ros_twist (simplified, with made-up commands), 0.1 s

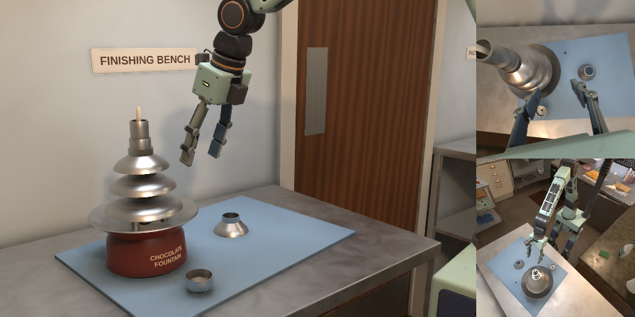R 600 92 243, 36 5 -93, 14 -99 0, 74. Base. Camera -83 669 444, 69 -69 -24, -71 -71 -1

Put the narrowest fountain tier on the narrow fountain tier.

twist: {linear: {x: 0.027, y: -0.170, z: -0.144}, angular: {x: 0.02, y: -0.09, z: -0.27}}
gripper: {position: 0.074}
cmd_vel: {linear: {x: 0.000, y: 0.000}, angular: {z: 0.00}}
